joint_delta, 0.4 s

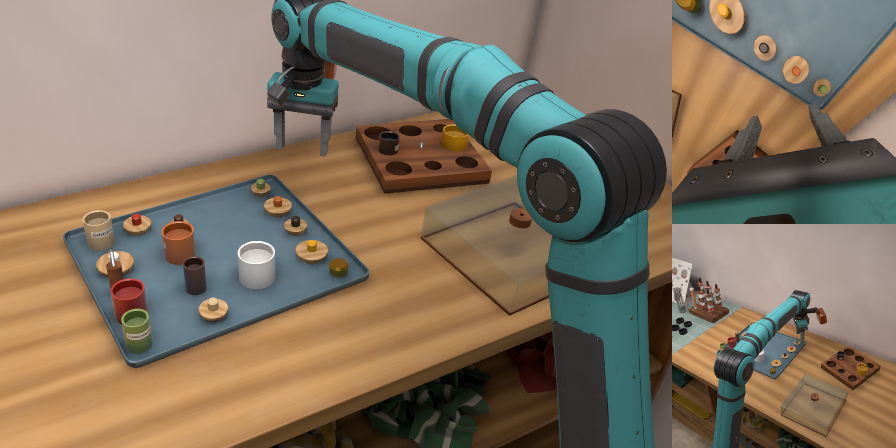R joints -27 15 81 0 84 48, 729 345 124, 0 0 -100, 35 94 0, 67. Base. Camera -353 460 748, 80 -13 -59, -13 -99 4

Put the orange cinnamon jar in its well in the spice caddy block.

R404496506500499493500 B500500500
